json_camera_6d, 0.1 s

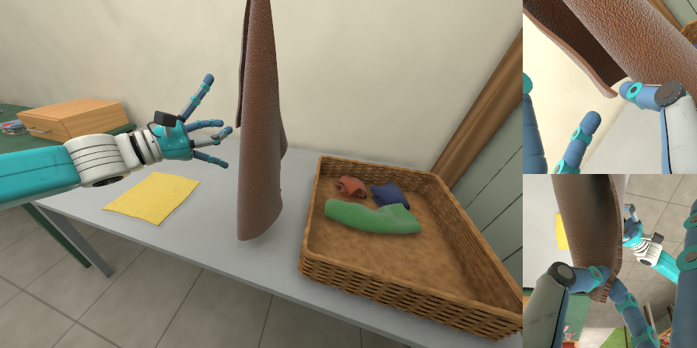R -1 -304 244, -34 78 53, -73 14 -67, 0, tips 0 -8 120, 83 0 119, 0 3 117, -75 0 122. L -82 -98 389, 83 -36 43, 56 49 -67, 28, tips 0 20 123, 93 0 112, 0 -21 123, -93 0 111. Base. Head 3 35. Camera 501, 0 -81 -58
{"right": {"position": [-0.001, -0.304, 0.244], "rotation": [0.591, 0.612, -0.525, -0.733, 0.137, -0.666], "gripper": 0.000, "thumb": [0.000, -0.008, 0.120], "index": [0.083, 0.000, 0.119], "middle": [0.000, 0.003, 0.117], "ring": [-0.075, 0.000, 0.122]}, "left": {"position": [-0.082, -0.098, 0.389], "rotation": [-0.032, -0.795, -0.606, 0.562, 0.487, -0.668], "gripper": 0.028, "thumb": [0.000, 0.020, 0.123], "index": [0.093, 0.000, 0.112], "middle": [0.000, -0.021, 0.123], "ring": [-0.093, 0.000, 0.111]}, "base": [0.000, 0.000, 0.000], "head": [0.050, 0.619]}

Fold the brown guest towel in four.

{"right": {"position": [-0.001, -0.304, 0.244], "rotation": [0.592, 0.612, -0.525, -0.733, 0.138, -0.666], "gripper": 0.000, "thumb": [0.000, 0.010, 0.107], "index": [0.085, 0.000, 0.117], "middle": [0.000, -0.018, 0.099], "ring": [-0.076, 0.000, 0.122]}, "left": {"position": [-0.081, -0.099, 0.390], "rotation": [-0.032, -0.795, -0.606, 0.562, 0.487, -0.668], "gripper": 0.027, "thumb": [0.000, 0.019, 0.123], "index": [0.096, 0.000, 0.108], "middle": [0.000, -0.021, 0.123], "ring": [-0.096, 0.000, 0.109]}, "base": [0.000, 0.000, 0.000], "head": [0.050, 0.619]}
